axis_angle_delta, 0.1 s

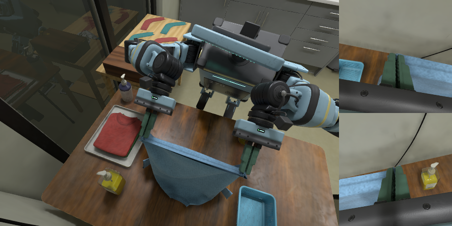R 683 -177 423, 84 6 -54, 8 -100 1, 3. L 656 115 424, 85 7 -53, 8 -100 0, 3. Base. Camera 872 -25 871, -53 -22 -82, -43 90 4

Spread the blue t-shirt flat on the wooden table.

right position: -0.1 0.0 0.0; gripper: 0.1
left position: -0.1 0.0 0.0; rotation: 0.25 -0.30 0.92 0.1; gripper: 0.0
base: -1.6 -0.2 0.0
